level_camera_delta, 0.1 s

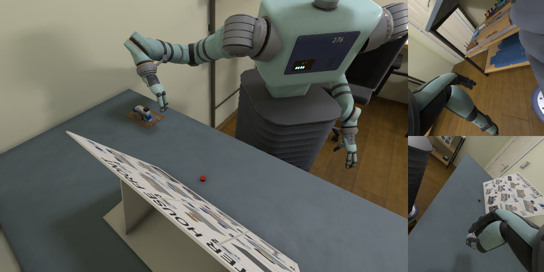R -161 393 576, 0 100 0, 45 0 -89, 8, tips 13 29 104, 20 48 105, 5 50 105. L 601 715 595, 0 100 1, -12 -1 99, 81, tips 13 10 103, 18 -89 104, 3 -90 105. Base. Camera 1286, -3 68 73, 100 4 0

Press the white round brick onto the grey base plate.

R486500514500532500492t501512496i499495499m500494497 L500500500
